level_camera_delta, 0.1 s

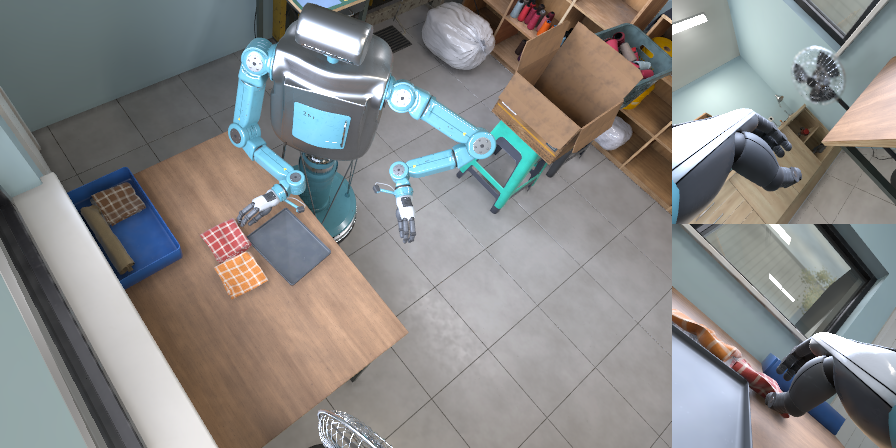R -113 1458 793, -58 67 -45, -53 -74 -41, 31, tips 15 24 124, 21 70 125, 4 70 126. L 423 1391 741, 12 77 -63, -14 64 75, 28, tips 15 -25 125, 21 -68 125, 4 -68 125. Base. Camera 1505, 12 87 48, 99 -13 0

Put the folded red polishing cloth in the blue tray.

R494504493500502501499t500501500i500500500m500499500 L500500500500500500501t500501500i500500500m500500500 B500500500
